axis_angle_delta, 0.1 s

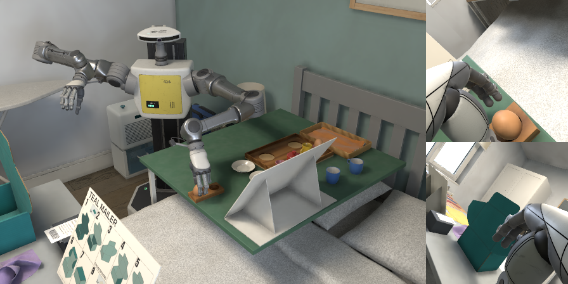R 497 -303 261, 58 -1 -81, 81 -2 58, 69, tips 12 8 134, 25 94 136, 7 93 135, -11 94 131. L 747 272 53, 0 0 -100, -89 -45 0, 63, tips 12 -11 134, 26 -91 135, 7 -91 135, -11 -44 71. Base. Camera 2108 469 978, -88 -9 -47, -10 100 -1

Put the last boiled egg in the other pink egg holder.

right position: 0.0 0.0 0.0; thumb: 0.0 0.0 0.0; index: 0.0 0.0 0.0; middle: 0.0 0.0 0.0; ring: 0.0 0.0 0.0
left position: 0.0 0.0 -1.0; rotation: -0.25 -0.94 0.22 0.1; gripper: 6.3; thumb: 0.0 0.0 0.0; index: 0.0 0.0 0.0; middle: 0.0 0.0 0.0; ring: 0.0 0.0 0.0
base: 0.0 0.0 0.0
